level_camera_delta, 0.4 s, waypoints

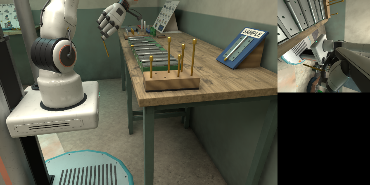R -201 193 1073, -71 70 4, 3 9 -100, 0, tips 25 52 155, 26 79 156, 9 63 91, -15 60 81, -31 59 74. Base. Camera 1118, -1 43 90, 100 2 0

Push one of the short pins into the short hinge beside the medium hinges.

R548456465503541504501t500503498i501496498m500500500r501500501l501500500 B500500500
